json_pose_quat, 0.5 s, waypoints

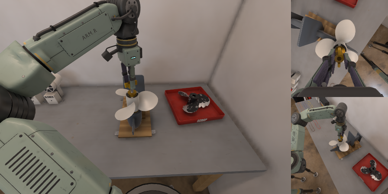R 631 135 315, 0 0 -100, -79 -61 0, 23. Base. Head 9 41. Camera 239 13 596, 74 12 -66, 16 -99 0
{"arm": {"position": [0.631, 0.135, 0.315], "rotation": [0.001, 0.897, -0.442, -0.001], "gripper": 0.023}, "base": [0.000, 0.000, 0.000], "head": [0.157, 0.721]}

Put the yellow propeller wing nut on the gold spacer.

{"arm": {"position": [0.629, 0.133, 0.298], "rotation": [0.000, 0.893, -0.450, -0.001], "gripper": 0.013}, "head": [0.155, 0.721]}
